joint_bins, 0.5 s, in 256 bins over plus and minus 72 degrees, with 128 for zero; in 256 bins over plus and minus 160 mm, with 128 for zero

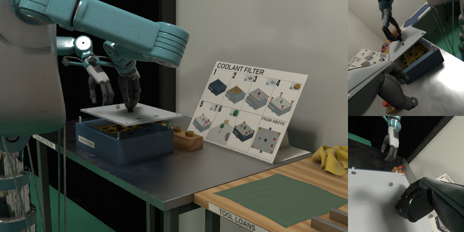R joints 69 37 -92 124 32 -66 62, 391 -49 174, 2 1 -100, 82 57 2, 23, tips 15 30 123, 24 67 125, 5 68 125. L joints 42 50 -50 92 90 -65 -57, 439 228 123, 0 0 -100, -16 99 0, 50, tips 15 -14 124, 22 -79 125, 4 -79 125. Torso joints 418. Base. Camera -445 -1349 511, 60 76 -24, 79 -62 0

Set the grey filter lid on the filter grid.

126 114 128 119 125 124 131 22 128 128 128 128 128 128 128 128 128 128 128 128 128 128 128 128 133 128 128 128 128 128 128 128 128 128 128 128 128 128
